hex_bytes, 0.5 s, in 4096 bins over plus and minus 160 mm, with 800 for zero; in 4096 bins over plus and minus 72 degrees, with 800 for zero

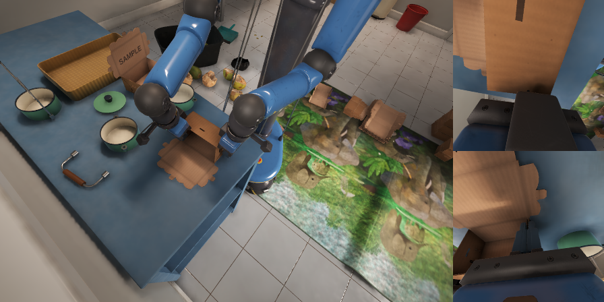R -91 559 402, 19 94 27, -81 0 58, 4. L 61 565 347, -11 99 8, 59 0 81, 0. Base. Camera 593, 9 85 53, 99 -10 0

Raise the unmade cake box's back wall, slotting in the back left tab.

8098027EC800829806FFF6EB80C7A57FF805800930800800800
